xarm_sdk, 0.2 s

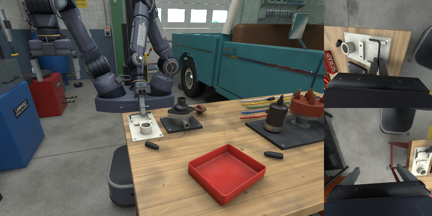R 445 -243 1037, 0 0 -100, -16 99 0, 110. L 399 41 862, 49 8 -87, -85 -14 -50, 6. Base. Camera 1081 47 1187, -91 10 -41, 11 99 0
right.set_servo_cartesian([444.9, -243.1, 1037.1, -179.9, -0.2, -170.8])
right.set_gripper_position(847)
left.set_servo_cartesian([399.0, 40.6, 862.0, -150.0, -0.1, -80.4])
left.set_gripper_position(44)
base.move(0.0, 0.0, 0.0)

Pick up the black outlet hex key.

right.set_servo_cartesian([445.7, -243.1, 1036.8, -179.9, -0.2, -170.8])
left.set_servo_cartesian([400.5, 40.9, 860.3, -149.9, 0.0, -80.5])
left.set_gripper_position(42)
base.move(0.1, 0.0, 0.0)
